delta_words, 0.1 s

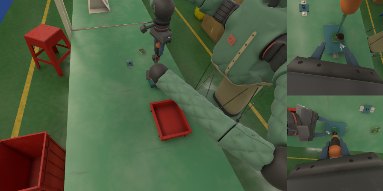R 87 507 677, 0 100 0, -53 0 85, 29. L 85 643 624, 5 77 64, 100 0 -7, 62. Camera 718, 2 79 61, 100 -2 0

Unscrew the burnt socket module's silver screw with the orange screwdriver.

R up 1 cw 26 close 29 L left 1
